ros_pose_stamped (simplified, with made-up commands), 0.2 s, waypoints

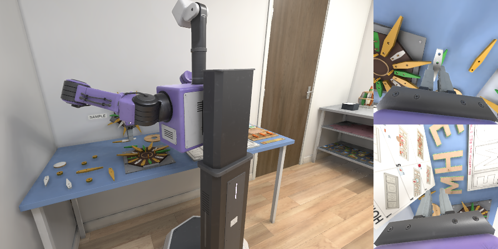R 399 -210 197, 0 0 -100, -97 26 0, 21. L 483 173 69, 1 0 -100, 98 -17 1, 15. Base. Camera -527 516 455, 76 -58 -29, -62 -79 -2
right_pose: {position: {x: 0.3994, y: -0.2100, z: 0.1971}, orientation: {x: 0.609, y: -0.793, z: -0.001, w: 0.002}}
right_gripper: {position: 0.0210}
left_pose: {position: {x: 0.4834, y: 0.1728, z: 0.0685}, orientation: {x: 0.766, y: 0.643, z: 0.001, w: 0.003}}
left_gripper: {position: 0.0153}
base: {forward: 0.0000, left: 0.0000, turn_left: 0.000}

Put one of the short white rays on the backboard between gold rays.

right_pose: {position: {x: 0.3990, y: -0.2096, z: 0.1970}, orientation: {x: 0.609, y: -0.793, z: -0.001, w: 0.002}}
left_pose: {position: {x: 0.4126, y: 0.1133, z: 0.0686}, orientation: {x: 0.638, y: 0.770, z: -0.001, w: 0.000}}
left_gripper: {position: 0.0000}
base: {forward: 0.0000, left: 0.0000, turn_left: -0.001}
